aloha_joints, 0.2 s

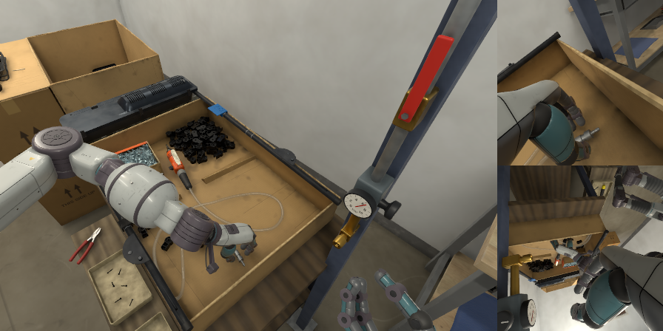R joints 122 76 -76 96 -22 69 -27, 732 -317 411, 51 84 20, -51 47 -72, 18, tips 21 39 153, 29 77 155, 6 77 154. L joints 118 37 -96 113 45 -69 75, 735 7 39, 0 0 -100, -98 20 0, 30, tips 21 -33 153, 30 -84 155, 6 -83 154. Torso joints 311. Camera 481 -291 853, 49 49 -72, 71 -70 0
[2.055, 0.642, -1.683, 1.972, 0.783, -1.207, 1.301, 0.26, 0.021, -0.033, 0.153, 0.030, -0.084, 0.155, 0.006, -0.083, 0.154, 2.134, 1.323, -1.334, 1.674, -0.379, 1.202, -0.470, 0.15, 0.021, 0.039, 0.153, 0.029, 0.077, 0.155, 0.006, 0.077, 0.154, 0.311]

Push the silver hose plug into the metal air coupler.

[2.041, 0.642, -1.686, 1.968, 0.767, -1.201, 1.305, 0.26, 0.021, -0.033, 0.153, 0.030, -0.083, 0.154, 0.006, -0.083, 0.154, 2.134, 1.323, -1.334, 1.674, -0.379, 1.202, -0.470, 0.15, 0.021, 0.039, 0.153, 0.029, 0.077, 0.155, 0.006, 0.077, 0.154, 0.311]
